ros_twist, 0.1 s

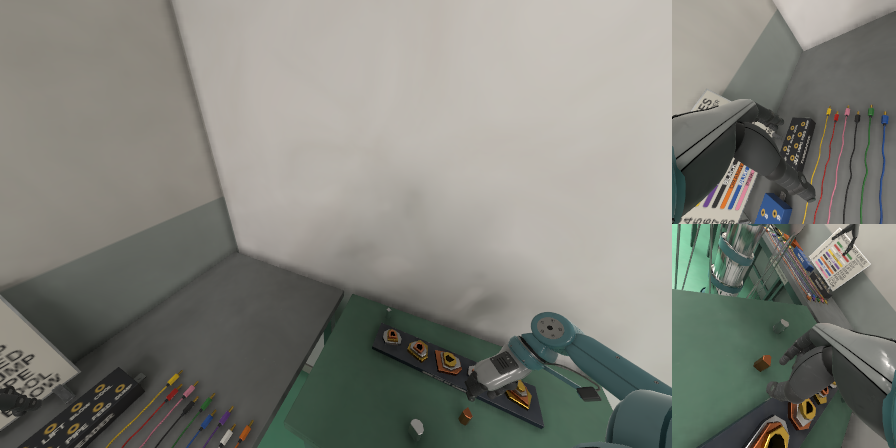R 194 -454 82, 1 0 -100, 33 94 0, 19, tips 15 23 124, 15 72 125, 6 43 74. L 408 341 257, 0 0 -100, -100 0 0, 96, tips 15 12 123, 21 -106 124, 4 -106 125. Base. Head -25 30. Camera 108 -38 690, 79 -37 -50, -42 -91 0

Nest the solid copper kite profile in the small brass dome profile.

right_twist: {linear: {x: 0.015, y: 0.080, z: -0.025}, angular: {x: 0.00, y: 0.00, z: 0.00}}
right_gripper: {position: 0.020}
right_thumb: {thumb_x: 0.000, thumb_y: 0.000, thumb_z: 0.000}
right_index: {index_x: 0.000, index_y: 0.000, index_z: 0.000}
right_middle: {middle_x: 0.000, middle_y: 0.000, middle_z: 0.000}
left_twist: {linear: {x: 0.000, y: 0.000, z: 0.000}, angular: {x: 0.00, y: 0.00, z: 0.00}}
left_gripper: {position: 0.096}
left_thumb: {thumb_x: 0.000, thumb_y: 0.000, thumb_z: 0.000}
left_index: {index_x: 0.000, index_y: 0.000, index_z: 0.000}
left_middle: {middle_x: 0.000, middle_y: 0.000, middle_z: 0.000}
cmd_vel: {linear: {x: 0.000, y: 0.000}, angular: {z: 0.00}}
head: {pan: 0.00, tilt: 0.00}
